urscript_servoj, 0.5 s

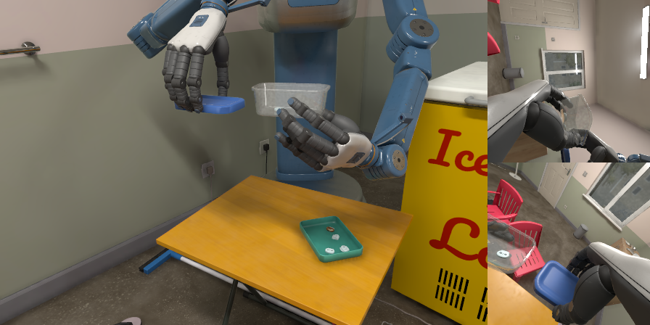R joints 43 42 -43 109 24 -95 66, 766 -304 923, 2 -1 -100, 90 -43 2, 87, tips 21 9 177, 29 117 178, 5 117 178, -18 116 173, -39 114 155. L joints 49 5 -79 30 31 69 145, 828 -102 916, -22 -75 62, -96 28 0, 67, tips 20 -31 179, 34 -121 182, 3 -119 184, -18 -75 171, -48 -101 160. Torso joints 399. Camera 1567 -163 1105, -92 -8 -39, -6 100 -6
servoj([0.7422, 0.7382, -0.7565, 1.9097, 0.4134, -1.6610, 1.1440]) # right
rq_move(93) # right
set_thumb([0.021, 0.009, 0.177]) # right
set_index([0.029, 0.117, 0.178]) # right
set_middle([0.005, 0.117, 0.178]) # right
set_ring([-0.018, 0.116, 0.173]) # right
set_little([-0.039, 0.114, 0.155]) # right
servoj([0.8479, 0.0812, -1.3744, 0.5319, 0.5414, 1.2001, 2.5245]) # left
rq_move(129) # left
set_thumb([0.020, -0.031, 0.179]) # left
set_index([0.034, -0.121, 0.182]) # left
set_middle([0.003, -0.119, 0.184]) # left
set_ring([-0.018, -0.075, 0.171]) # left
set_little([-0.048, -0.101, 0.160]) # left
set_torso([0.399])

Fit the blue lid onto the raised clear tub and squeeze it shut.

servoj([0.8865, 0.6719, -0.7491, 1.8759, 0.4910, -1.7371, 1.0322]) # right
rq_move(120) # right
set_thumb([0.021, 0.042, 0.174]) # right
set_index([0.029, 0.100, 0.176]) # right
set_middle([0.006, 0.106, 0.176]) # right
set_ring([-0.018, 0.113, 0.172]) # right
servoj([0.8480, 0.0826, -1.3741, 0.5345, 0.5417, 1.1985, 2.5242]) # left
rq_move(157) # left
set_thumb([0.021, -0.053, 0.176]) # left
set_index([0.033, -0.108, 0.182]) # left
set_middle([0.004, -0.107, 0.182]) # left
set_little([-0.048, -0.101, 0.161]) # left
